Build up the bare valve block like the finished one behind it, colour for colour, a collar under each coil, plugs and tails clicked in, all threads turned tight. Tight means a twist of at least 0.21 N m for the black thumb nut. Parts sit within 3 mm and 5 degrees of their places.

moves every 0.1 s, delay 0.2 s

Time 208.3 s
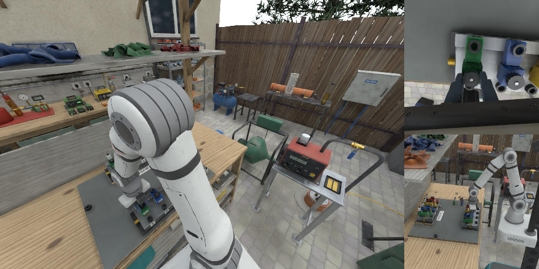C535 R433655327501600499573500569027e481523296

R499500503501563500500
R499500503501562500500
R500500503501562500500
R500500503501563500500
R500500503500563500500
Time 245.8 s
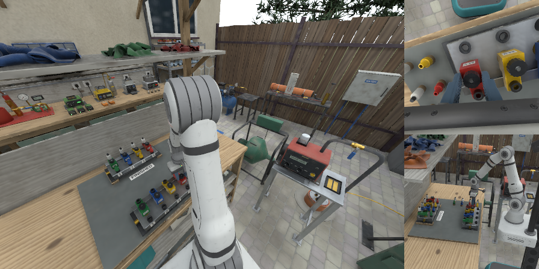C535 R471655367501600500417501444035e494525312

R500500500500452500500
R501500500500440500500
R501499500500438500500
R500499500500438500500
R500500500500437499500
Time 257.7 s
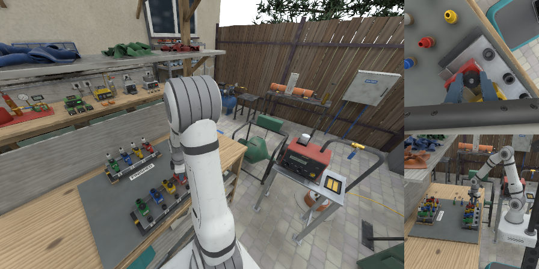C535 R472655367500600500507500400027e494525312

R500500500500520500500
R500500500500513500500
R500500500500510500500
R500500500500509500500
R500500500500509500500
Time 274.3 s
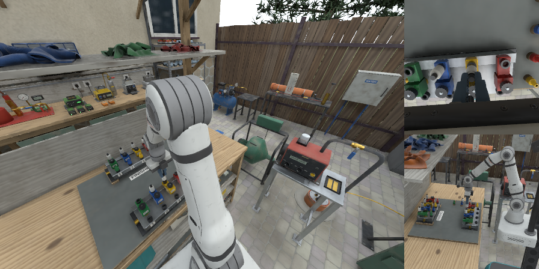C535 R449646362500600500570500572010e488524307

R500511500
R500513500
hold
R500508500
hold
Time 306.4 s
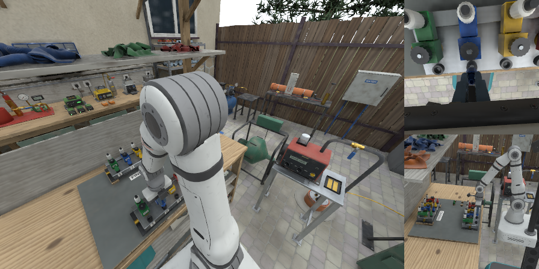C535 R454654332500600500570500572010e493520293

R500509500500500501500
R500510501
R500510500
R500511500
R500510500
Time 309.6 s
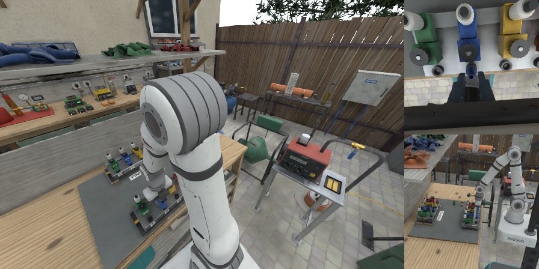C535 R454652333499600500570500572020e494520292

R518485540
R523489548
R525493551
R525497552
R525501553
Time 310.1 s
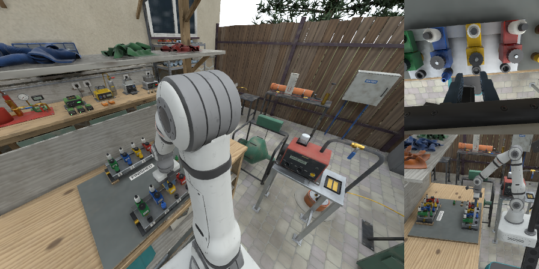C535 R462645350499600500570500572028e497520294

R525505553
R525509552
R525514551
R523520547
R518527539
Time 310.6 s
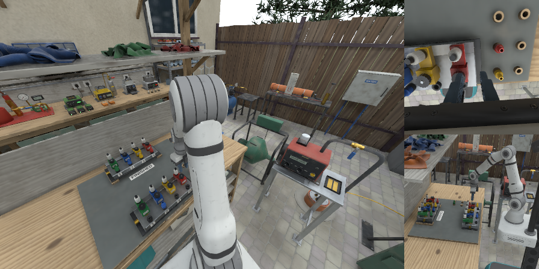C535 R477648380499600500570501572028e497525315

R513529528
R507525515
R503518506
R500509501
hold
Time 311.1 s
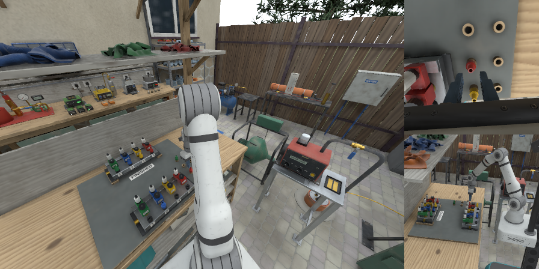C535 R483660392500600500570500572028e497533330

hold
R498508499
R497516499
R498519499
R499515500
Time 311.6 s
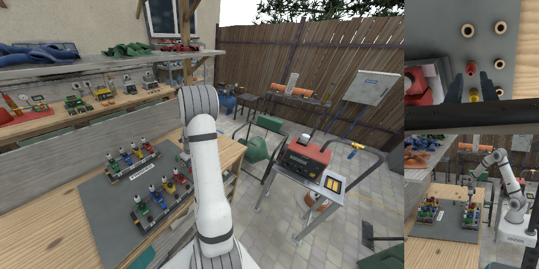C535 R482664392500600500570500572028e496535333

R500509500
hold
R500500500
hold
R500500500500500500472
hold
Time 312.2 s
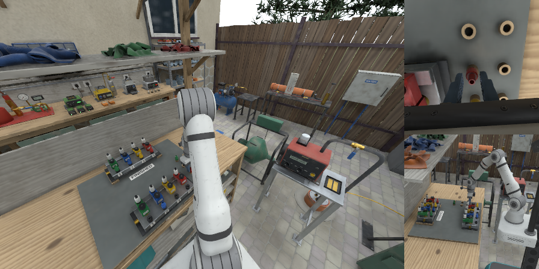C535 R482669392500600500570500572028e495537335

hold
hold
hold
hold
R500498499
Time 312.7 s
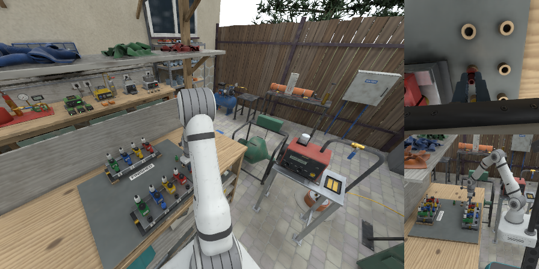C535 R482669392500600500570500572010e495537336

R500490499
R500481498
R500472493
R499469486
R498465474
R498463463
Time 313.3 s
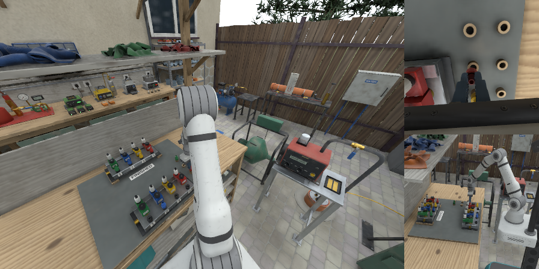C535 R482660390500600500570500572010e497532327

R498466455
R497473453499500499500
R497485457
R497498464
R498513473
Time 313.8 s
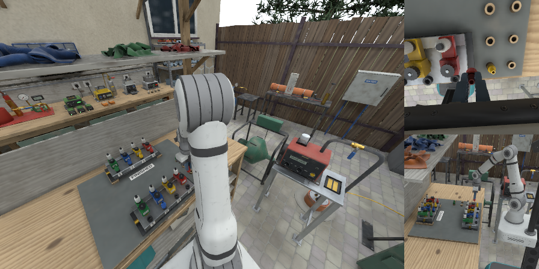C535 R480644370501600501570499572010e500521303

R499523482
R499525490
R500520496
R500511499
R500504500
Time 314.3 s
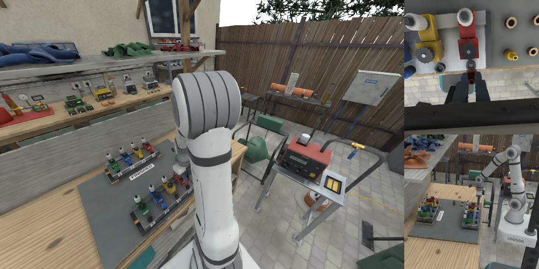C535 R479652359501600500570500572010e499522304

hold
hold
R500504500500500501500
R501508500501500502500
R501511500
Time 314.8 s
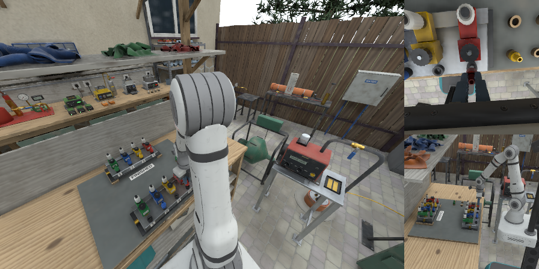C535 R479654359501600500570500572010e499522305

R500510500
R500510500
R500511500
R500510500
R500512500
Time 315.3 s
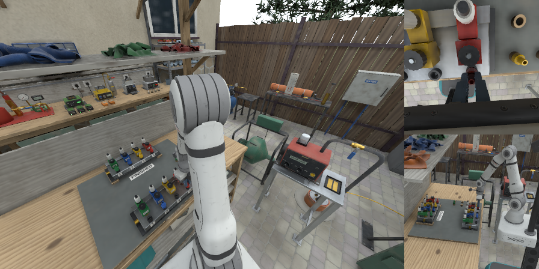C535 R480659359499600501570500572010e497523310

R500513500
hold
hold
R500507499
R500503499
R500500499
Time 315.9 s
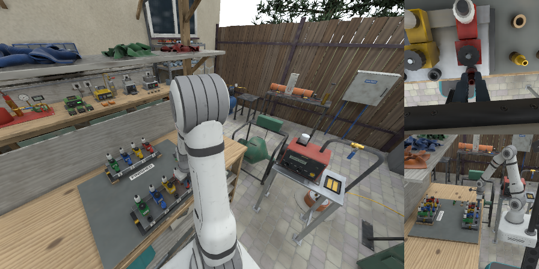C535 R479659359499600501570500572010e497523310

R500498499
hold
hold
R500500499500500500500
hold
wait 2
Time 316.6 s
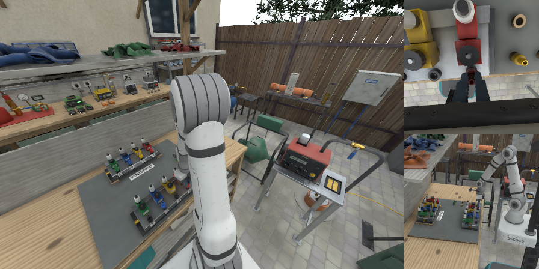C535 R480659359499600501570500572010e497523309

R500500500
hold
hold
hold
R500500500500500500510
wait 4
R500494499
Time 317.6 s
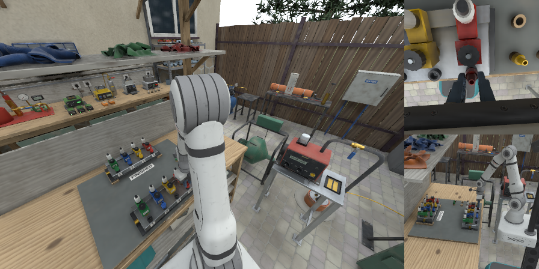C535 R480659359499600501570500572020e498523309

R500485499499500500500
R501480501
R502481503500500500508
R507487509
R513493517
R521501526499500499500
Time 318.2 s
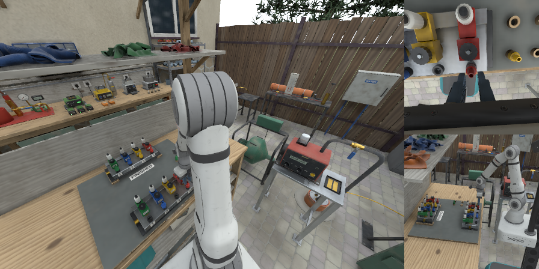C535 R480652360499600501570500572024e500521303

R526509533
R527516534500500499500
R524520531
R517519522
R510516513
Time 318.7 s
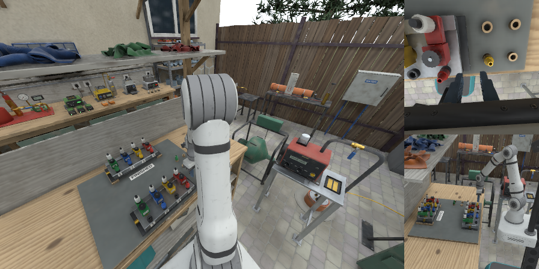C535 R491654373499600500570501572028e502524314

R505511506
hold
hold
hold
hold
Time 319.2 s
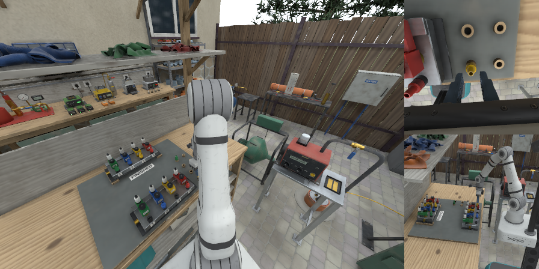C535 R496661379500600500570500572028e503529323

R499501500
R499507499
R499514499
R500518500
R500516500
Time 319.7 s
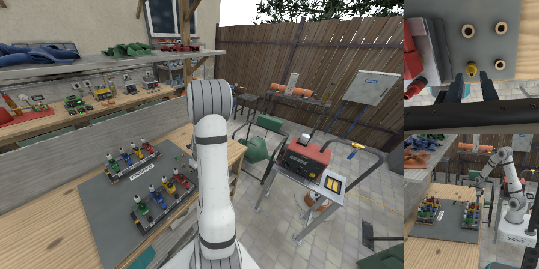C535 R495664379500600500570500572028e502530325

R500509500
hold
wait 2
R500500500500500500472
hold
hold
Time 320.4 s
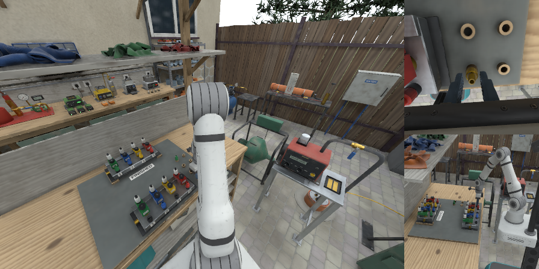C535 R495669379500600500570500572028e502532329

hold
hold
hold
R500494500
R500484500
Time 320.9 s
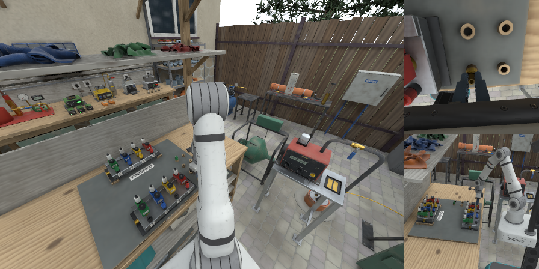C535 R495669379500600500570500572010e502532329

R498472497
R495461493
R488457485
R479460475
R471468466499500500500
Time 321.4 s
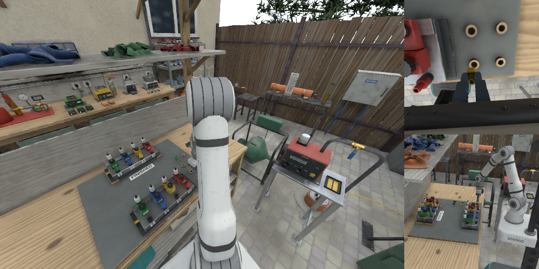C535 R493653376500600501570500572010e503525315

R466478460
R464489457499500500500
R463499455
R465509459
R471519466
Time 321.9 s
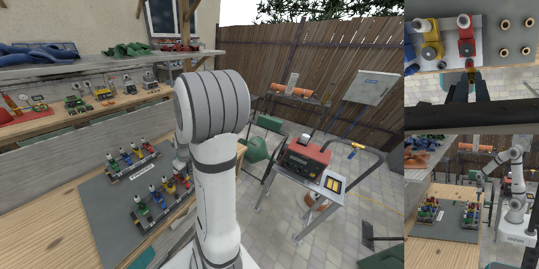C535 R476644356501600500570499571010e501519295

R480524477
R489523487
R495516494
hold
R500502500
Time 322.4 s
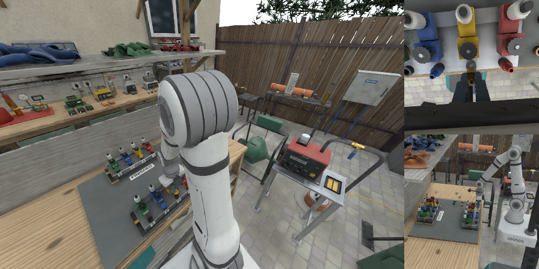C535 R467653345501600500570500572010e496520298

hold
hold
hold
R500504500
R500508501500500501500
